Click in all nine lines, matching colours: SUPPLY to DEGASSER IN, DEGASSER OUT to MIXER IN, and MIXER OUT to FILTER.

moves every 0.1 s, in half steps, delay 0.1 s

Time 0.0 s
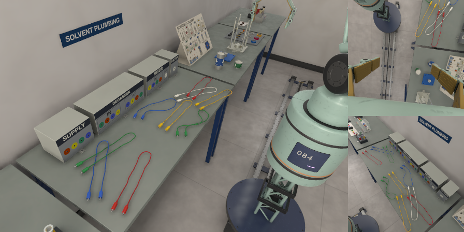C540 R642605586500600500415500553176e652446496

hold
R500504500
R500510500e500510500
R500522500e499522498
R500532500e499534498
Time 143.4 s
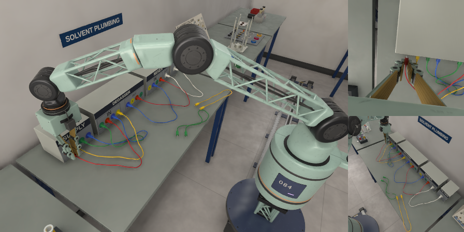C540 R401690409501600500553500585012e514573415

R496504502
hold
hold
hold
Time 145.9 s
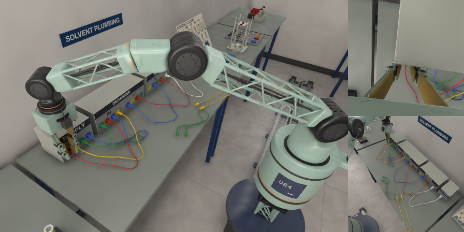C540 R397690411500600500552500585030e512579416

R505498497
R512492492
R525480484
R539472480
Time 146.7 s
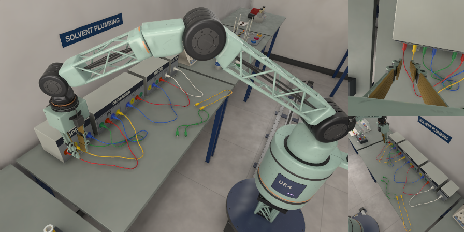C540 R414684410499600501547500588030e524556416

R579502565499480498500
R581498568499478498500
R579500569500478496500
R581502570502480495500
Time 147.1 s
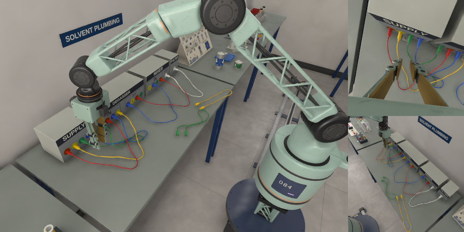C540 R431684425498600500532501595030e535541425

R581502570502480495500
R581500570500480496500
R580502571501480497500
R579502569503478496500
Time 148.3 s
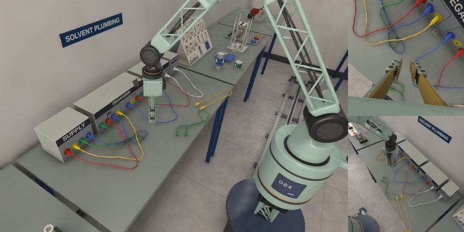C540 R485686471498600500484500599030e565516450

R579502569502480495500
R580502571502478495500
R579502569503478496500
R580504571503480496500
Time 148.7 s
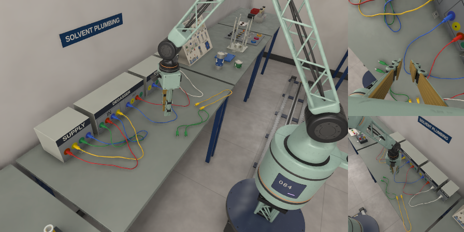C540 R503686486498600499468500595030e575511458

R580504571503480496500
R579502569503480496500
R581502568503478496500
R580502571503478496500
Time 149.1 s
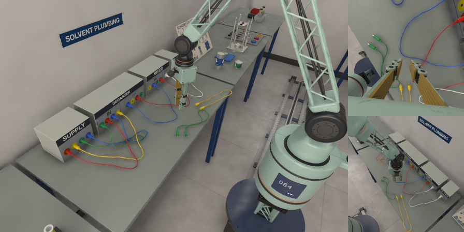C540 R521687501499600499453500588030e584508467

R580502571503480496500
R579504569503480496500
R569504563503482496500
R555502552503486496500
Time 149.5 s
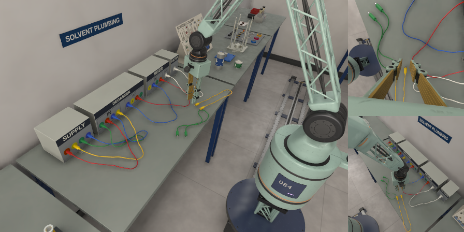C540 R538688516498600499440500580030e593506475

R535500532503492496500
R517500517503496496500
hold
R502500504
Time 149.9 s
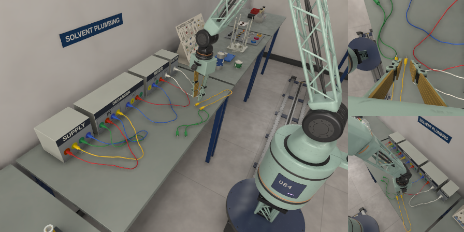C540 R543688520499600499436500577030e595506478

hold
hold
hold
hold
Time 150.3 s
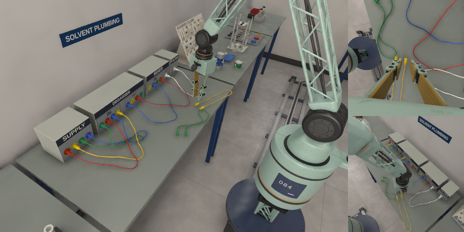C540 R544688521500600500437500577030e595506478

R501510502
R504520505
R511536508
R513544509
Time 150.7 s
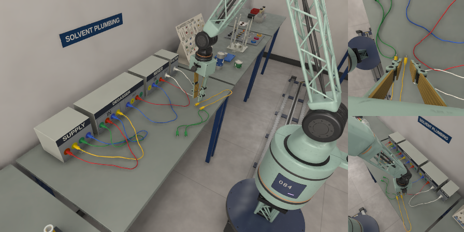C540 R545692522500600500437500577030e593508480

R508546507
R505540502
R503528501
R502514499
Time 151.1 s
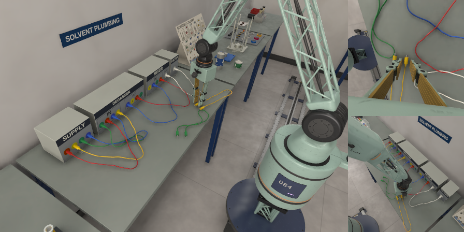C540 R546701523500600500437500577030e589513486

hold
R500500500
hold
R498500501500500500470
hold
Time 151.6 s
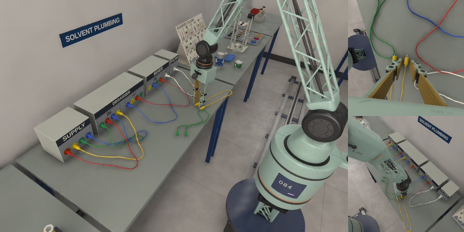C540 R546701523500600500437500577030e588513486

R500500500
hold
hold
hold
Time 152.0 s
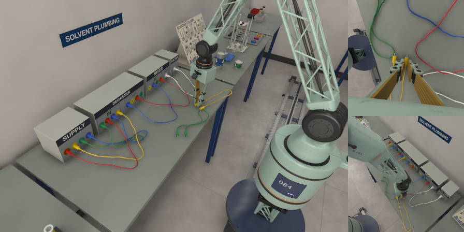C540 R546701523500600500437500577012e588513486

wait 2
R500494500
R500484500
R500464500
R498448501
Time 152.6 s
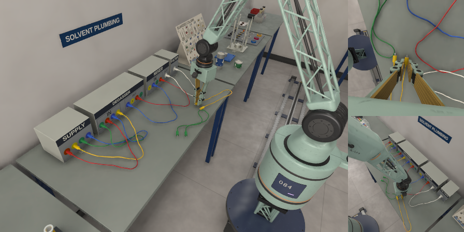C540 R546697523500600500437500577012e591511484

R490438502500506500500
R478440504500514500500
R453454509499528498500
R427472514499542498500
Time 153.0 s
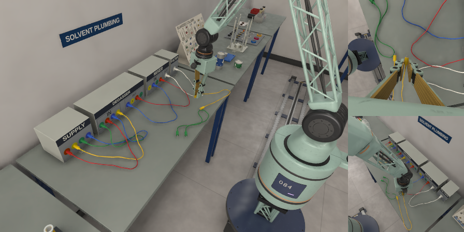C540 R541685524500600501446499584012e595506478

R407488519499554498500
R401498520501558502500
R397504522502560504500
R399504521500560504500
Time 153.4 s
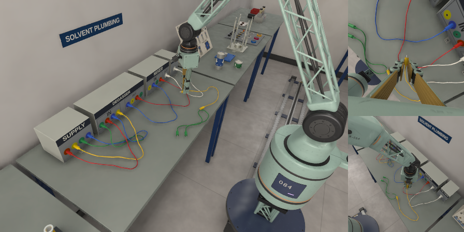C540 R520683528502600500487500599012e584513480

R397502522500560504500
R399502521502560504500
R404502521503558505500
R410504520503552505500
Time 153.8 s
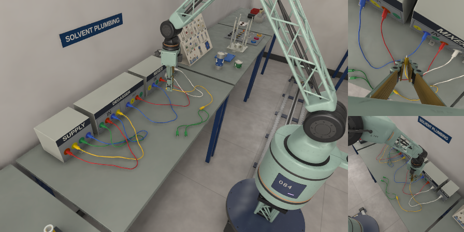C540 R498683532502600500532500595012e571522483

R423512519502540504500
R439522520502526504500
R455530521502514504500
R465532519
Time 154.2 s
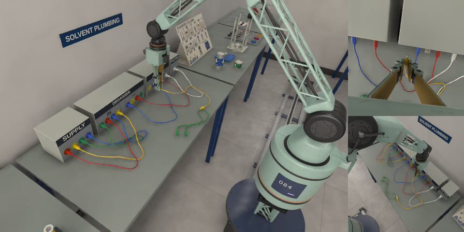C540 R484687537502600500552499585012e562532486

R477526513
R490514507
R497504504502500504500
R499504503
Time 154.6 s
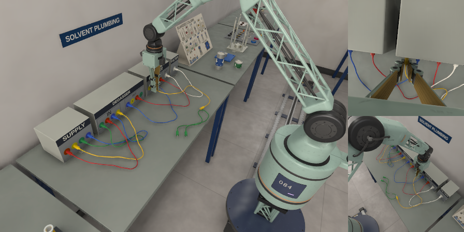C540 R481690539501600500552500585012e559535488

hold
hold
hold
R496498502
R494498505
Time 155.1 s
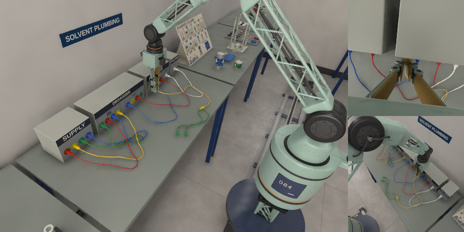C540 R480691539500600500552500585012e559535488

R490498507
R490500507
R488502508
R485502509
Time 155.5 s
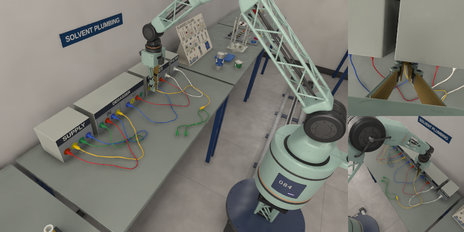C540 R479690540501600500552500585012e558537489

R481500511
R481498511
R481500511
hold
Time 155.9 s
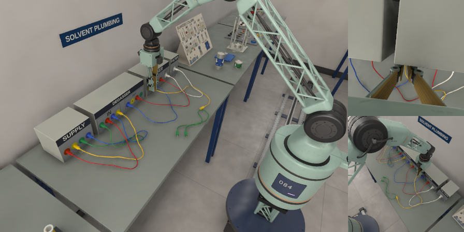C540 R477691541502600499552500585012e556539490

hold
R495500503
R500498500
R502498499
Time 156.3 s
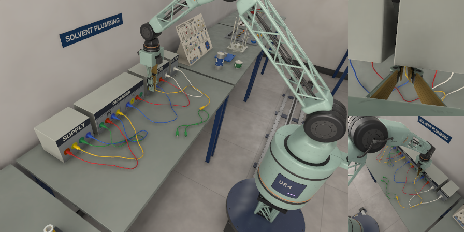C540 R477691541501600500552500585012e557537489

hold
hold
R502498499500500500518
hold
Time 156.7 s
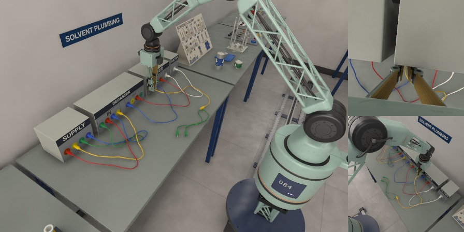C540 R477691541500600500552500585012e558537489

hold
hold
hold
hold
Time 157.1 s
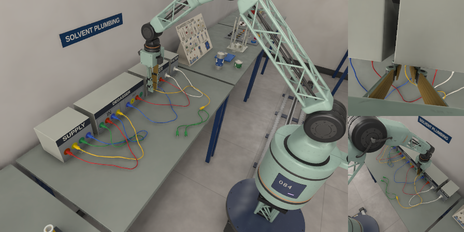C540 R477690541500600500552500585030e558537489

R503498496
R510492493
R524482484
R538474478500498500500
R553470471500492500500
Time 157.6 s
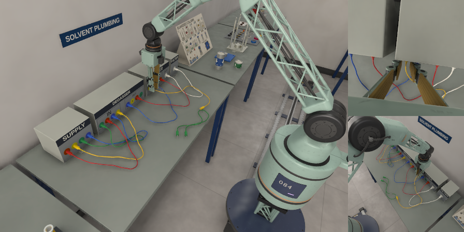C540 R481688539500600500552500585030e562532486

R563476468499484498500
R575488467499470498500
R584498467499458498500
R591502468499450498500
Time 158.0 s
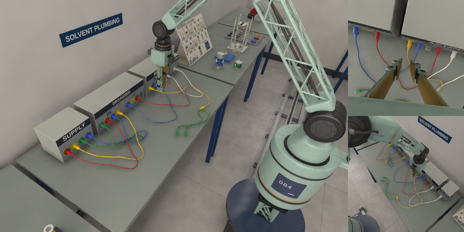C540 R496684532499600501536499593030e573521481

R595506467498446496500
R597506466498446496500
R594506465498446496500
R595506467498444496500
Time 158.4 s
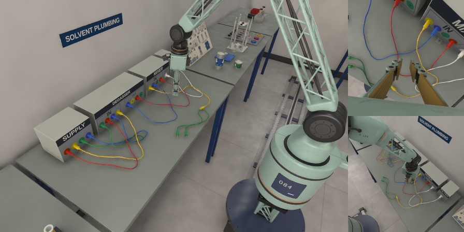C540 R517685524498600501496499600030e584512477

R595508467497444495500
R595506467500446496500
R590506467500448496500
R581506471498454496500
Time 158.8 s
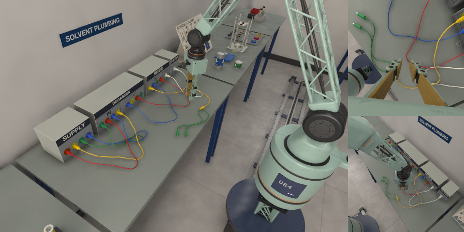C540 R538687517498600501455498589030e595505474

R562506477498462496500
R540502486497476495500
R517500494499490494500
R506502499
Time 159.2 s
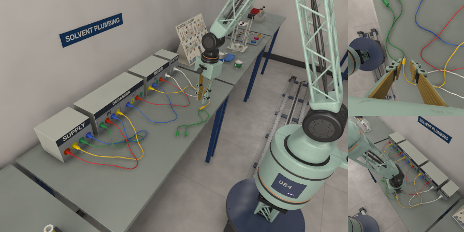C540 R550688512498600500435499576030e599503473

R502500499499500498500
hold
R500500500
hold
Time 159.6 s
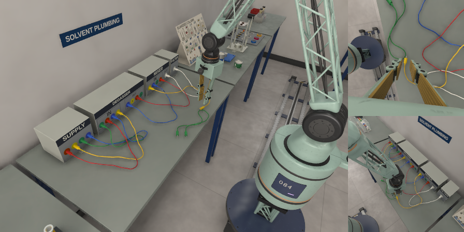C540 R550688512499600500434499575030e599503473

hold
R501508502
R504518505
R510532507
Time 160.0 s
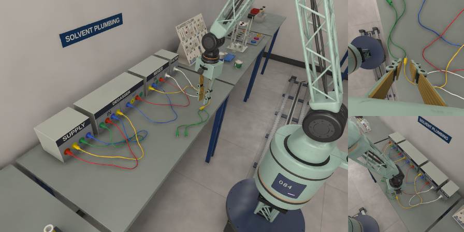C540 R551689512500600500434500575030e598504474

R514542507
R511546508
R506538504
R503524501
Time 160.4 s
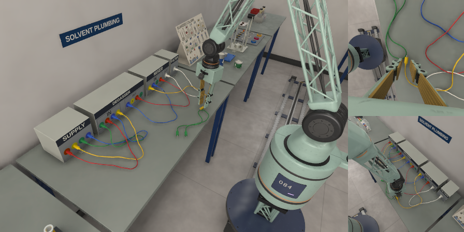C540 R553698514500600500434500575030e593508480

R500512500
R500504500
hold
hold
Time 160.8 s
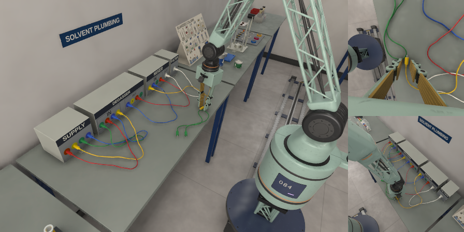C540 R553700514500600500434500575030e592509481

R500500500500500500470
hold
hold
hold
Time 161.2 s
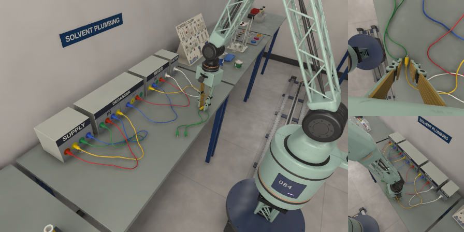C540 R553700514500600500434500575017e592509481

hold
hold
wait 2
R500494500
R500484500
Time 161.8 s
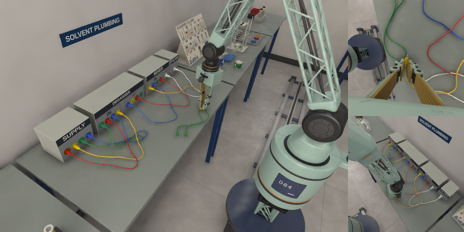C540 R553700514500600500434500575012e592509481

R500462500
R498444501
R488436497499506498500
R469442495499512498500
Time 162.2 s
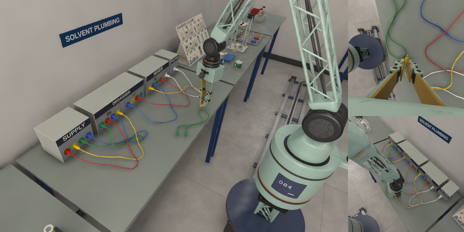C540 R552691514499600500435499576012e599503475

R443460491499522498500
R421478486500534500500
R402494484500540500500
R395500483499542503500
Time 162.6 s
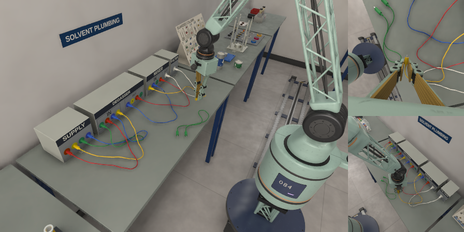C540 R539683512501600501452500588012e593504470

R394504481499542503500
R394502481498544505500
R392502482498544505500
R395502483500542504500
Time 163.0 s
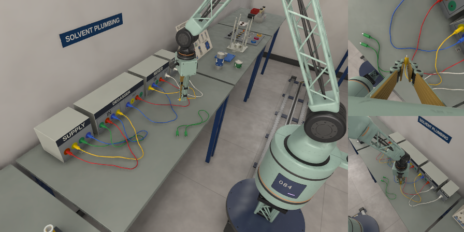C540 R515683508502600500483500599012e580511468

R394502481500542504500
R394500481500544504500
R395502483500544504500
R395502483500542504500
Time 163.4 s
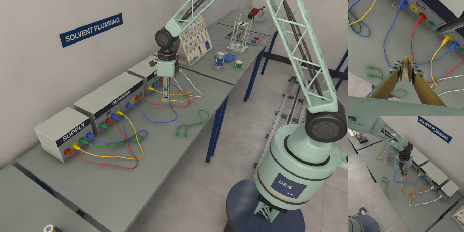C540 R492683504502600500517500599012e567519467

R397502482500542504500
R402504484500540504500
R417510493500530504500
R434516500500520504500
